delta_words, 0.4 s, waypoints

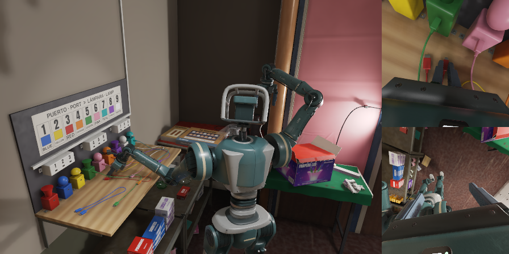R 440 413 1483, 0 100 0, 96 0 29, 110. L -487 812 1359, -63 78 4, 5 0 100, 12. Base. Camera 827, 0 35 94, 100 0 0

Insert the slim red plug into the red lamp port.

L right 24 up 151 near 7 tipleft 2 close 12
